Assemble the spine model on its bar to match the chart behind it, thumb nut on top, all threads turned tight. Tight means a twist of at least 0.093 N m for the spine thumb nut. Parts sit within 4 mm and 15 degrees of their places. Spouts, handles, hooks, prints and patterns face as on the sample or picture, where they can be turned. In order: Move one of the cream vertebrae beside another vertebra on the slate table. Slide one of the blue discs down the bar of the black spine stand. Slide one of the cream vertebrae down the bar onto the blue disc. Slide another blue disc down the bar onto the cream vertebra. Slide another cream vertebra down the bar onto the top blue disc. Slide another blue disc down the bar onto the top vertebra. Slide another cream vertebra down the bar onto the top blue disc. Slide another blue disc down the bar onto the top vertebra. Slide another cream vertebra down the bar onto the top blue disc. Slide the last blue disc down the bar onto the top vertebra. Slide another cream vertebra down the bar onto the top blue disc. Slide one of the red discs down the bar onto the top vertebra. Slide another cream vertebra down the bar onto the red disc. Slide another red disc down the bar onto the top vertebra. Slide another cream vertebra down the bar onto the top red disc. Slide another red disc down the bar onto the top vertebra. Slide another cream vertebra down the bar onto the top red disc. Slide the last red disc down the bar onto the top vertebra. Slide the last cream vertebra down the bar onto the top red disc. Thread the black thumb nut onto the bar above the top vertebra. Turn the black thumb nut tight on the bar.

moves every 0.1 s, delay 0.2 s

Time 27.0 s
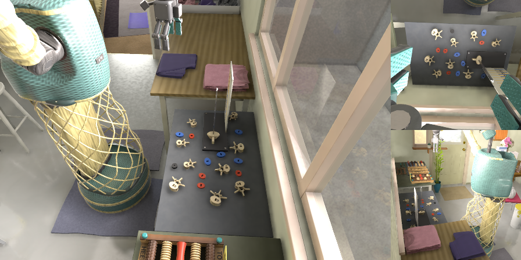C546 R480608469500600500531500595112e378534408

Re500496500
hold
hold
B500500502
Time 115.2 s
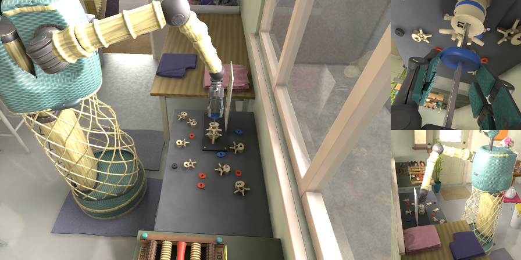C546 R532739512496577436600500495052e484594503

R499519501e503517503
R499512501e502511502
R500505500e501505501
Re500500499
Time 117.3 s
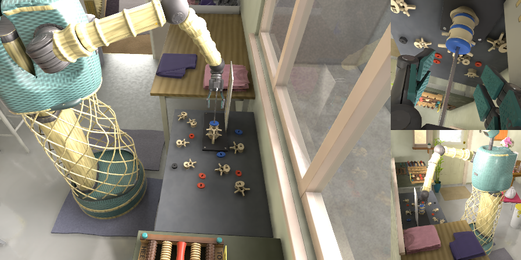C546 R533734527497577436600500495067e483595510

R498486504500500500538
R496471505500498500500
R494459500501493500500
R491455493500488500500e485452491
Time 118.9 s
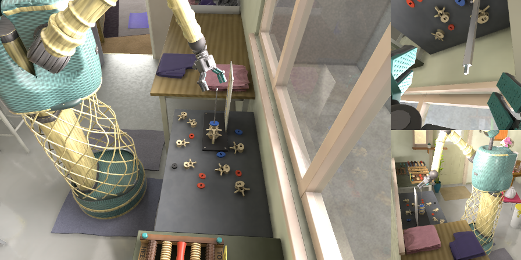C546 R528688513541577451577500564105e461544491

R511476482500481500500
R515478481500481500500
R519485481500482500500
R524493483500482500500
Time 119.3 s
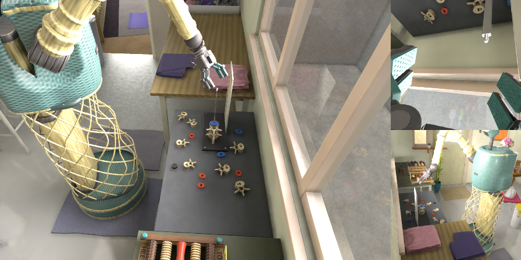C546 R531677505553577464556500583105e452535477

R527504487500481500500
R527513490500481500500
R524520493500481500500e513522470
R521523495500481500500e515526468
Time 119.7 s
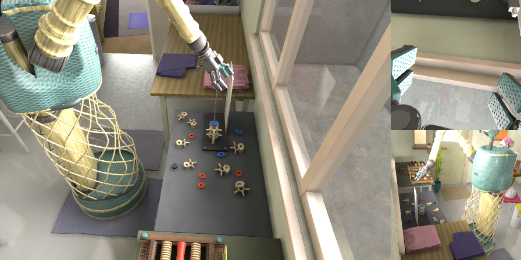C546 R541674498561577480531500595105e450534462

R519526497501482500500
R517528498501481500500
R516530500500481499500
R514530500500481499500
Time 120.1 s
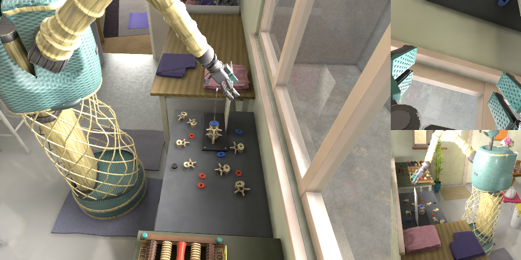C546 R549682496563577496507500600105e456544450

R512530500501481500500
R512531500501481500500
R511532501501481500500
R510532501501481500500
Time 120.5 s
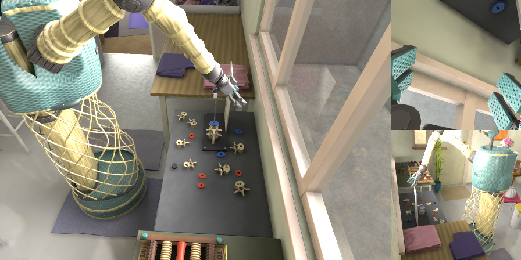C546 R557696495561577516475500597105e463558439

R509532501501481500500
R508532501501481500500
R507532500500481499500
R506533500500481499500
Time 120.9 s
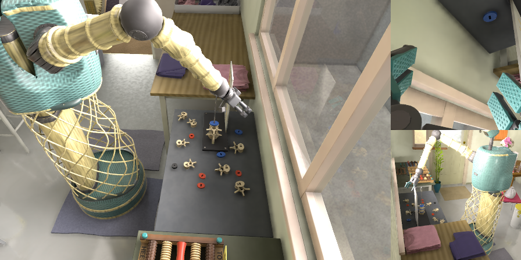C546 R561710495554577533448499586105e468574429

R505533500501482500500
R505532499501482500500
R504532499501481500500e509539496
R503533499501481500500e509538500
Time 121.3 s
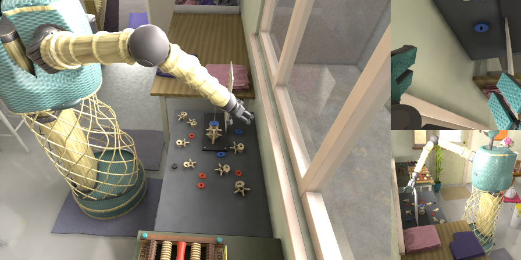C546 R564724495543577547426500568105e471591423

R503532500500481500500e509539502
R502533499500482500500e509539505
R501532498500482500500e508539506
R501533498500482500500e508539510
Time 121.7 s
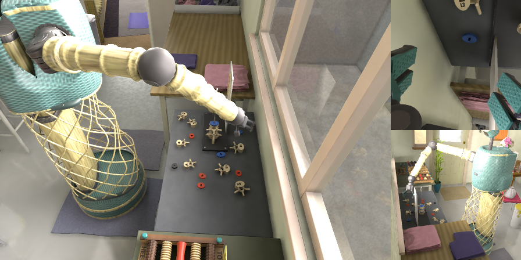C546 R566738494527577558410499544105e475608422

R501536496500482500500e509542514
R500541495501482500500e507546517
R499545494501486500500
R498547493500491499500
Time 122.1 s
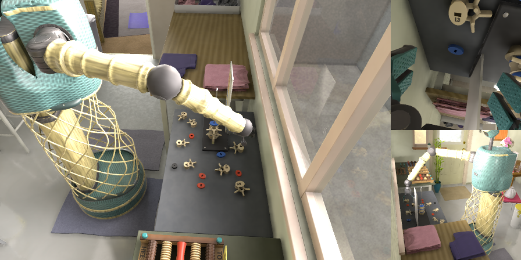C546 R566753493510577563401499517105e479625427

R499537493500495499500
R498527494
R499513497
hold
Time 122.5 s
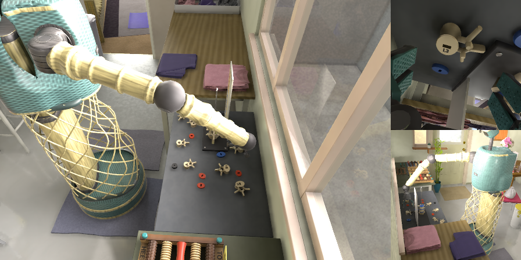C546 R566771489500576565400499501105e481645434

hold
hold
hold
hold
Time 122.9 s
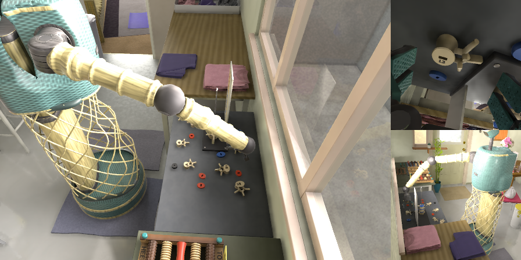C546 R566775489500576565400499501105e481648435

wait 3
R500507508
R500515514
R499519517
R500517515
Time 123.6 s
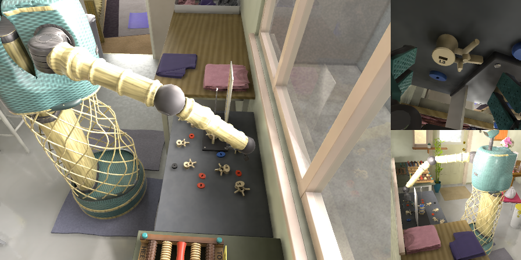C546 R566776490500576565400499501105e481649436

R499515514
R500511510500501500474
R500507506
hold
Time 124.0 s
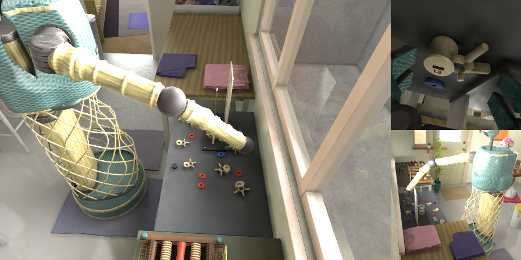C546 R566783496500576565400499501106e481656442

R502508505
hold
R502513508
R502512508
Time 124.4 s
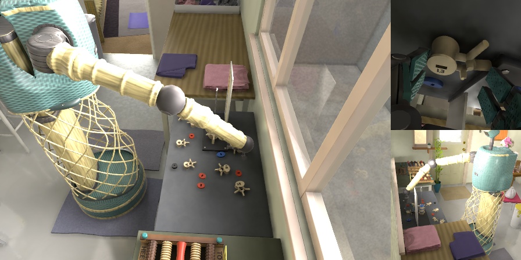C546 R565782496498577564400496501081e482656443

R502512507
hold
R498507501501501496500
R498507501
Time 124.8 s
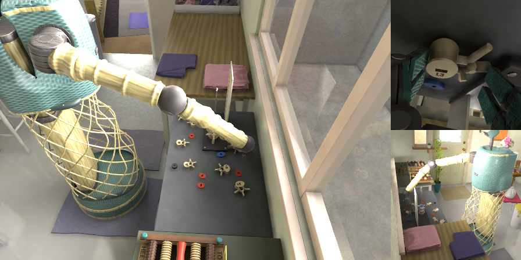C546 R566783497497577564400496500079e482657445

hold
R499507499500501498518
R499501494
R498491488500500498500
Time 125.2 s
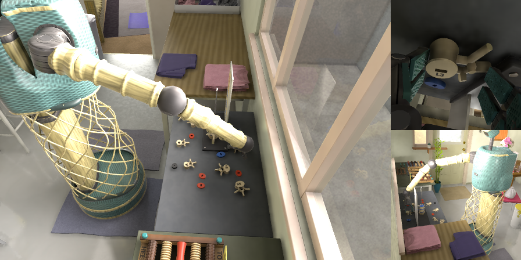C546 R566783498499576565400498501080e482657443

R497480481
R499475481
R500479486
R501485490
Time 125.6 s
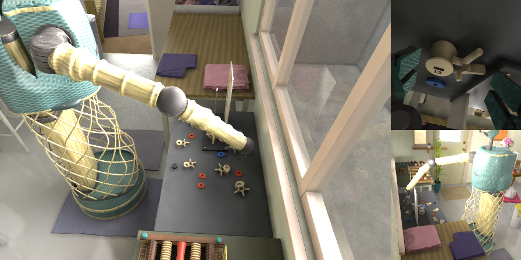C546 R566780493500576565400499502097e481652438

R500492494
hold
hold
hold
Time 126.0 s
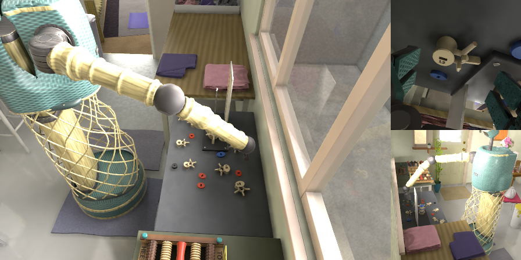C546 R566774488501576565400499502098e480647433

R499489507500500500497
R498479513500501500500
R498477513500504500500
R499483511500508500500
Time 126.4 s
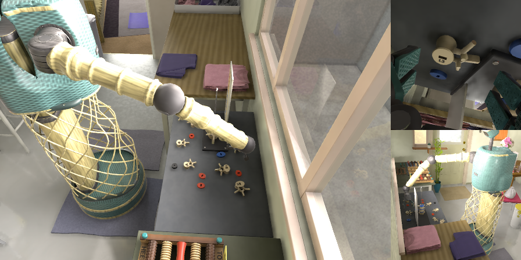C546 R566773488500576565400499502098e480645433

R503485511500513500500
R508487514500516500500
R511492517500518500500
R512500518500519500500
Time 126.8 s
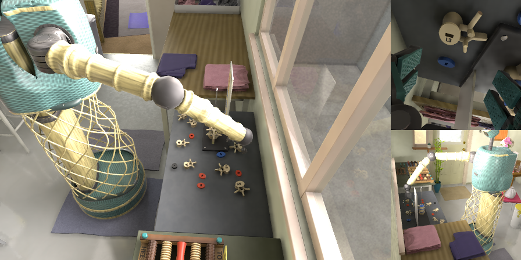C546 R566765493506576565401499511095e480635430

R511508514500519500500
R508515509500519500500
R501519501500519500500
R493519495500519500500
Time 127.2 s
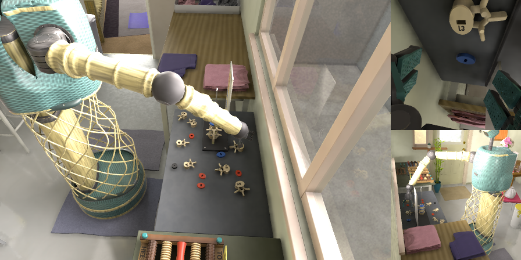C546 R571763501525576559408499540095e481633431

R488516491500519499500
R487512491500517499500
R486510490500513500500
R487508492500509500500
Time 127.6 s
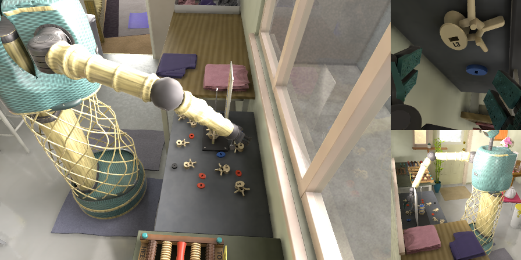C546 R569771499541576550423499564095e479637427

R492504496
hold
hold
hold
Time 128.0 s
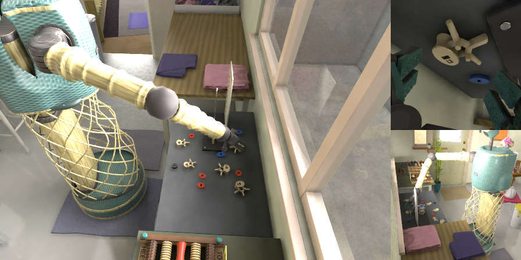C546 R565775496548576544433499575095e475641421

R505508505
R510516509
R512520511
R511518510
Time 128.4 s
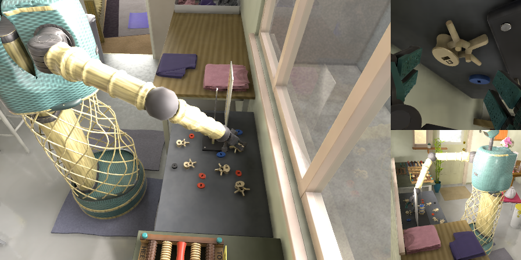C546 R565776497548576544433499575095e476642422

R508513509
R506510507500500500479
R504505504
R501503502
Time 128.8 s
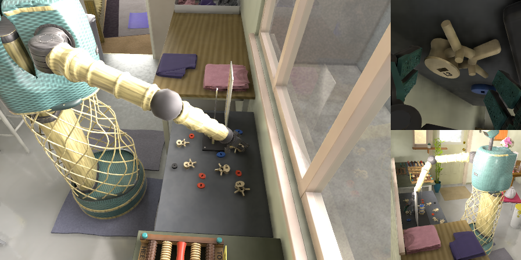C546 R570783500547576544433499574095e478649429

hold
hold
hold
hold
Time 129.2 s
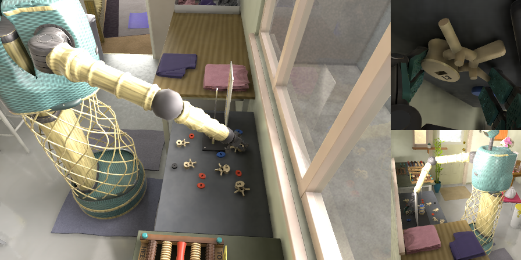C546 R571785502547576544433498574081e479651431

R501487502
R501473504500498500500
R500458505499493500500
R498451506499488500500
R496449505500484501500
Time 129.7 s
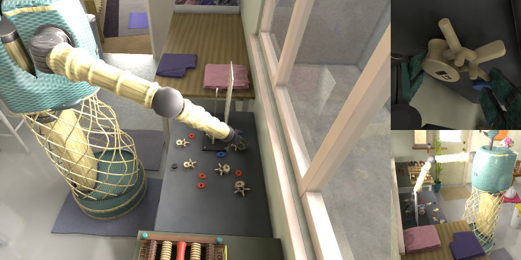C546 R571780503547576545432499574081e479646431

R493452503500481501500
R492453500500480500500e500455502
R490452499500479500500e499457502
R488452499500480500500e496461498
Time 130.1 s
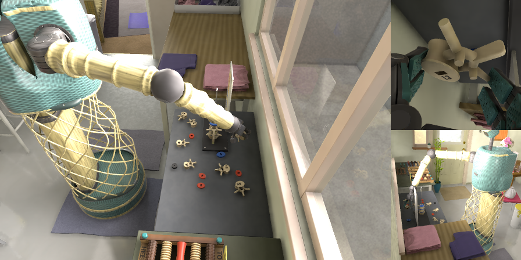C546 R569760504536576553418499557081e480627430

R486453498499480501500e495465497
R485453496500480501500e493467495
R485454495500480501500
R483454495500479500500
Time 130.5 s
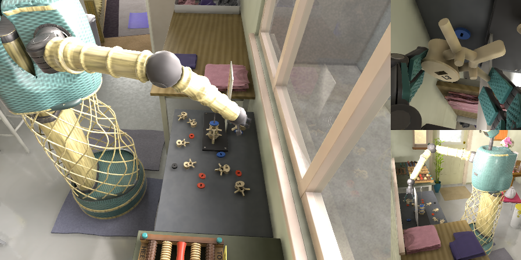C546 R564740504520576561405500531081e479610429

R482454495500479500500
R482454496500480501500
R482454497500480501500
R482455498500479500500
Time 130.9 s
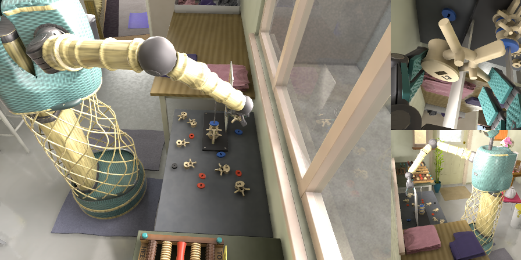C546 R557721501501576565400500502081e475597426

R481455500500479500500
R479455503500480501500
R478456506500480501500
R476459512500480500500
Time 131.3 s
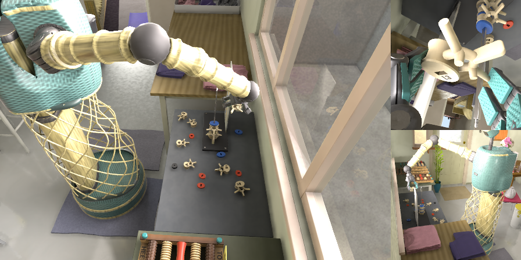C546 R551704500485576563403500477081e471587425

R473464517500480500500e496477513
R469472522500482501500e497479514
R466481525500485501500
R469490522500491501500
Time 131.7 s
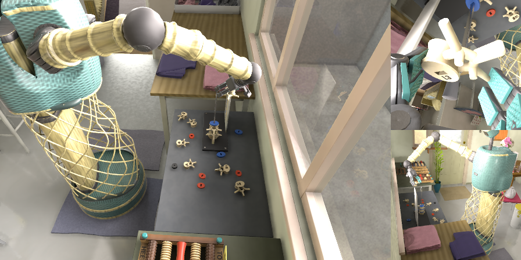C546 R540685504466576555415500447081e468577428

R476495516500495500500
R486498508
hold
hold
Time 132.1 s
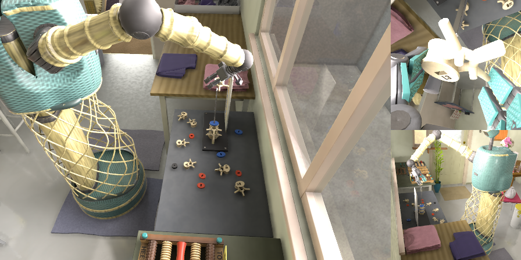C546 R527680513458576549424500435081e466571430

hold
R500508501
R499517501499500501500
R499518501
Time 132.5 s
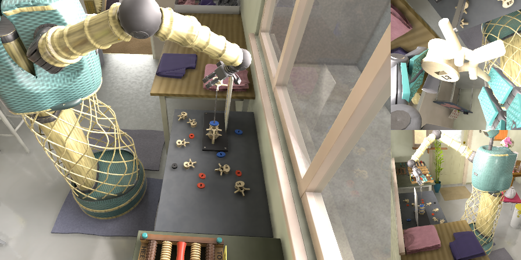C546 R526680513457576549425500434081e466570430

R500515500500500500500
R500512500
R499512500
R499516501
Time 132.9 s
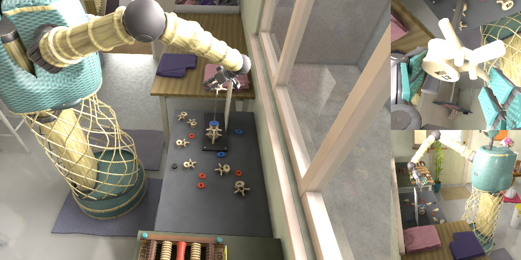C546 R526687513456576548425498434081e469574431

R500521501
R500529501
R499538501
R499542501
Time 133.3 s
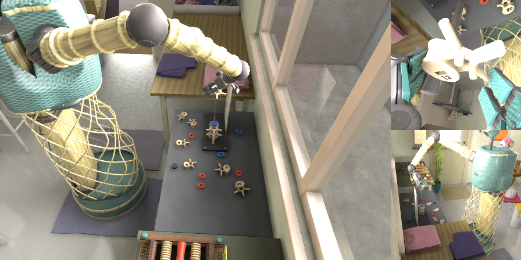C546 R526694513456576548425499434081e471578432

R500542501
R500542501
R499542501
R499542501
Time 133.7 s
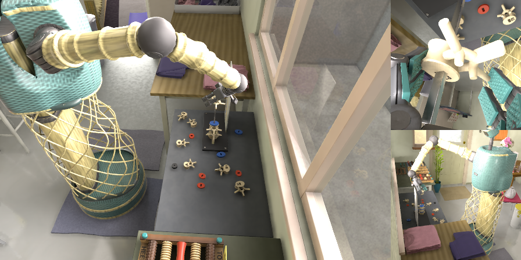C546 R526711513456576548425498434081e476589434

R500542501
R500543501e510528511
R499541501
R499535501
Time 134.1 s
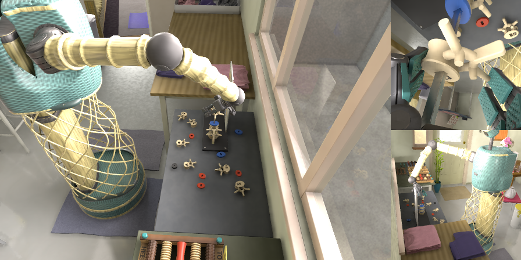C546 R526728513456576548425499434081e480602437

R500527501
R500518501
R500511501
R499504501
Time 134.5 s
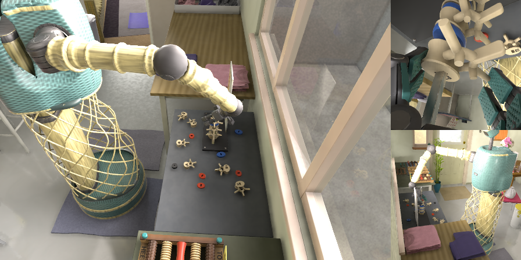C546 R526746513456576548425499434081e484613441

hold
hold
hold
R499501501500500500517
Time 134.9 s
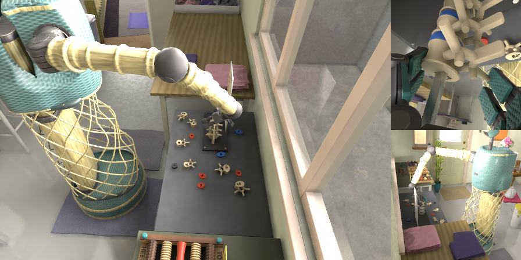C546 R526748513457576548425499434081e484615441

hold
hold
hold
R500499500
hold
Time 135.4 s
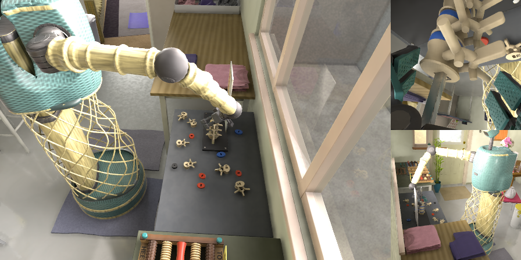C546 R526749514457576548425499434098e484616441

R503493497
R509483490
R516472483
R521465478
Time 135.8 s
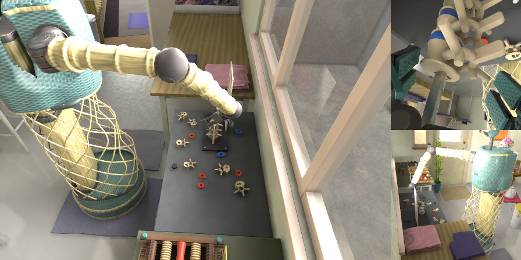C546 R526748513457576548425499434098e484615441

R524467478500502500466
R527474482500506500500
R529485487500510501500
R533493490500515500500
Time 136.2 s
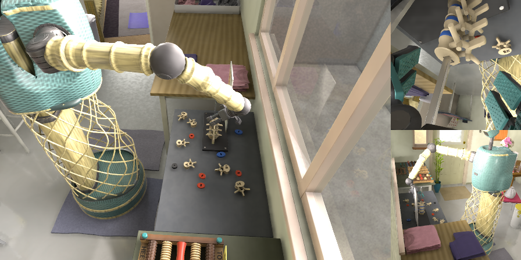C546 R535735504458576549424499435097e481608436

R535503493500517500500
R535512497500518500500
R532522504500519499500
R527528510500520499500
